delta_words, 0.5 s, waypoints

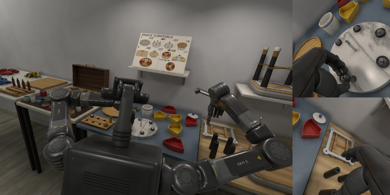R 399 400 762, 0 100 0, 56 0 83, 96, tips 15 -12 123, 21 106 124, 4 106 125, -13 107 122, -28 104 102. L -65 529 854, -1 100 1, -37 0 -93, 19, tips 15 -27 124, 24 -61 126, 7 -61 125, -10 -43 56, -22 -42 51. Base. Camera 594, 3 37 93, 100 -8 0

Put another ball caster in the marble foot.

R right 0t500500500 L right 7 down 6 near 4 tipaway 0 close 15t503482495i498510497m499507497r500501500l500500500 B500500500
